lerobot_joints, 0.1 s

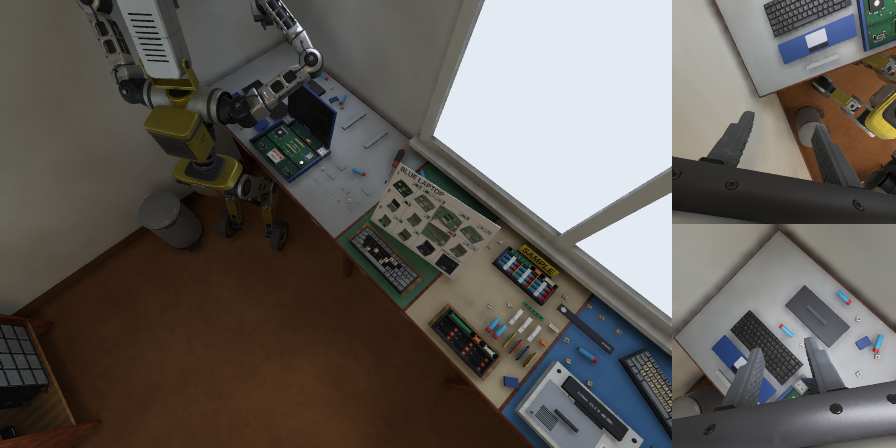R joints 109 45 -73 99 94 -94 32, 490 -170 420, 43 19 -88, 41 -91 0, 44. L joints 142 28 -106 72 131 -114 -21, 411 171 521, 0 0 -100, -92 -40 0, 62. Torso joints 398. Base. Camera -669 -790 1268, 39 13 -91, 27 -96 -2
{"right_j1.pos": 108.9, "right_j2.pos": 45.4, "right_j3.pos": -73.4, "right_j4.pos": 99.0, "right_j5.pos": 93.7, "right_j6.pos": -93.5, "right_j7.pos": 31.8, "right_grip.pos": 40, "left_j1.pos": 142.1, "left_j2.pos": 28.2, "left_j3.pos": -105.7, "left_j4.pos": 71.7, "left_j5.pos": 131.1, "left_j6.pos": -113.7, "left_j7.pos": -20.8, "left_grip.pos": 57, "t1.pos": 397.9, "forward.pos": 0.0, "left.pos": 0.0, "turn_left.pos": 0.0}

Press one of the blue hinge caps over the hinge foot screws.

{"right_j1.pos": 108.8, "right_j2.pos": 45.3, "right_j3.pos": -73.4, "right_j4.pos": 98.8, "right_j5.pos": 93.6, "right_j6.pos": -93.4, "right_j7.pos": 31.7, "right_grip.pos": 40, "left_j1.pos": 141.9, "left_j2.pos": 28.1, "left_j3.pos": -105.8, "left_j4.pos": 71.4, "left_j5.pos": 131.0, "left_j6.pos": -113.7, "left_j7.pos": -21.0, "left_grip.pos": 57, "t1.pos": 397.9, "forward.pos": -0.2, "left.pos": 0.0, "turn_left.pos": 0.7}
